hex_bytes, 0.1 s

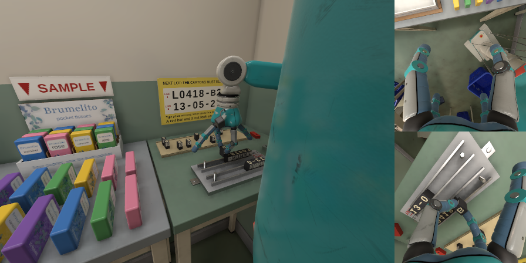R 82 213 401, 0 100 0, -41 0 91, 18, tips 0 -16 123, 97 0 107, 0 16 123, -98 0 107. L -351 -62 -95, 0 100 0, 50 0 86, 126, tips 0 73 123, 73 0 123, 0 -73 123, -73 0 123. Base. Head -60 22. Camera 284, 0 37 93, 100 0 0

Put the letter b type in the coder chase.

8048058488007FF80EF94800800800800800800800800800800800800800800800800800800000800800800800800800800800800800800800800800800800800
